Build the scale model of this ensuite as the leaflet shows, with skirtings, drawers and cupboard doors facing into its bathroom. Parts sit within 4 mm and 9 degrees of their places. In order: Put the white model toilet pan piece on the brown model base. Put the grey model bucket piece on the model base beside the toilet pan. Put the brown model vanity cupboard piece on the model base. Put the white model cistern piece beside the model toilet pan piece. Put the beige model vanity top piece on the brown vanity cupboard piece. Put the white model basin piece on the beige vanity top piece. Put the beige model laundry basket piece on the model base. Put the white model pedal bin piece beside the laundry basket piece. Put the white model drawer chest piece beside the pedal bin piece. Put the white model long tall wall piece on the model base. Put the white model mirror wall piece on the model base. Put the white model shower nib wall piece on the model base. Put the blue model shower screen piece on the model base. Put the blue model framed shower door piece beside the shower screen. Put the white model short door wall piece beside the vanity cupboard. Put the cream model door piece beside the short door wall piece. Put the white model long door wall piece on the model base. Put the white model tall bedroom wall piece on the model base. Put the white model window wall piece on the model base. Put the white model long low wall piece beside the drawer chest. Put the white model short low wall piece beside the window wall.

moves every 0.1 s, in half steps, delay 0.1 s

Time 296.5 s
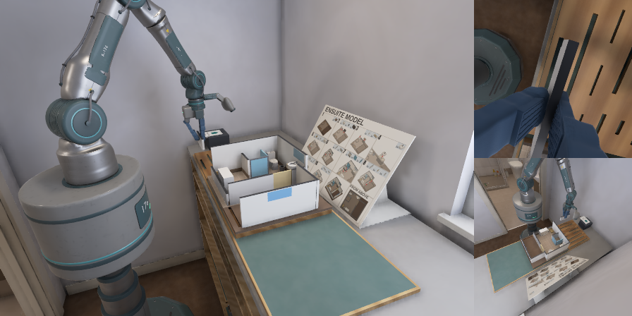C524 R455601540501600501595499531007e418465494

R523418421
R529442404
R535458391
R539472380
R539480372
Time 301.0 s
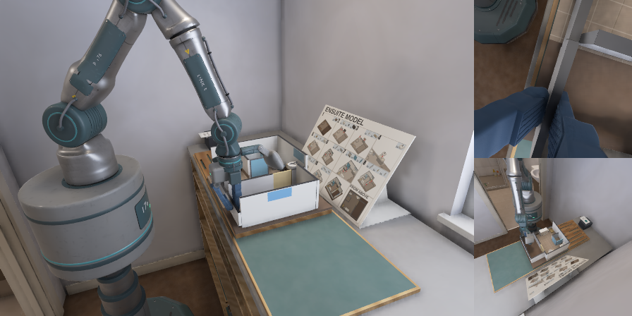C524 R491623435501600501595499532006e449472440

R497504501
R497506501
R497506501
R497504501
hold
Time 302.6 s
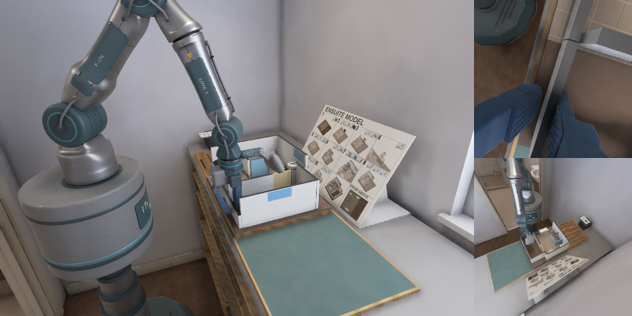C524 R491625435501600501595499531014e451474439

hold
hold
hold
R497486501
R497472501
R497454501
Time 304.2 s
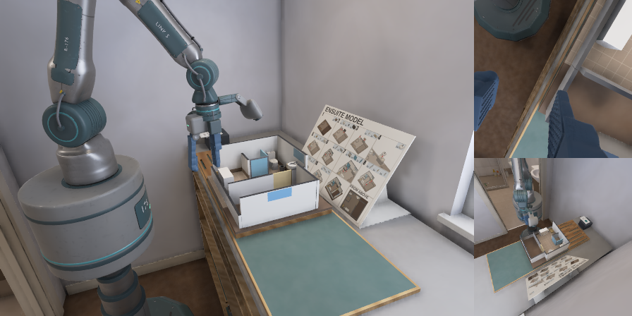C524 R478586441502600499588499548060e413452446

R492494502
R498498499502500501500
hold
R497498501
hold
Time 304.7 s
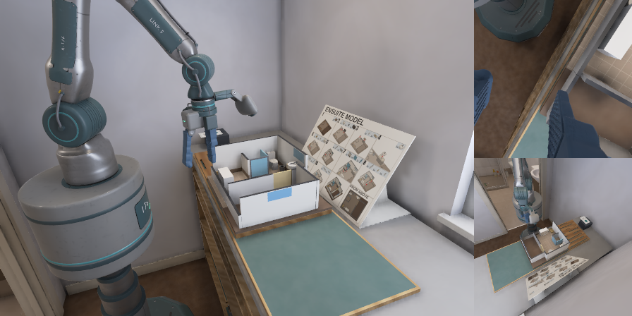C524 R476584441501600499586499551060e410451446

hold
hold
hold
hold
hold
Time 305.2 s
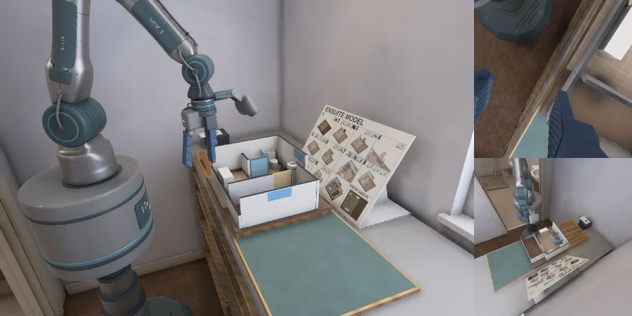C524 R476584442501600500586499551060e410451446

hold
hold
hold
hold
hold
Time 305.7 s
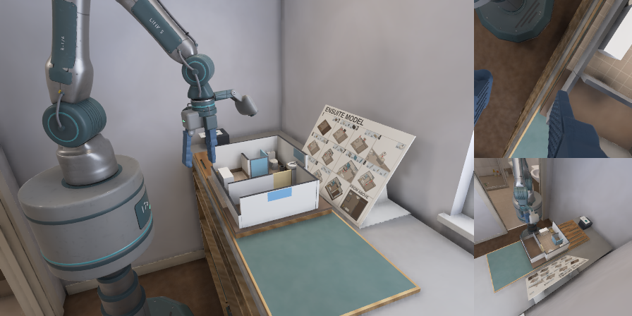C524 R476584442501600500586499551060e410451446

done
